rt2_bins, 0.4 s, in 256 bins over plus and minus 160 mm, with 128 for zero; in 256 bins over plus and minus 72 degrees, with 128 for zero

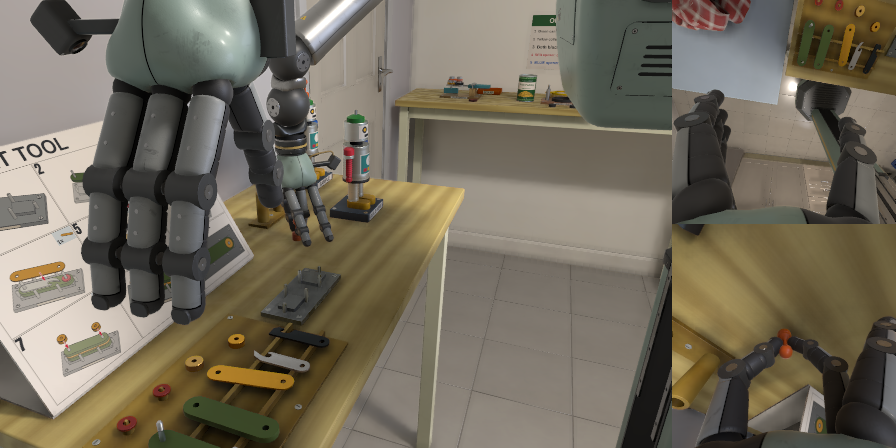R 550 -160 881, -2 0 -100, -70 71 1, 4, tips 0 -10 145, 23 99 132, 0 12 147, -23 103 129. L 357 432 1147, 0 0 -100, 0 -100 0, 126, tips 0 76 145, 23 -74 147, 0 -74 147, -23 -74 147. Base. Camera 201 685 1269, 28 -88 -39, -96 -30 -1

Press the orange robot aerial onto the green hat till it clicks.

0 128 128 133 128 128 128 255 128 136 124 128 123 133 128 115 121 128 123 132 128 128 128 128 128 128 0 128 128 128 128 128 128 128 128 128 128 128 128 128 128 128
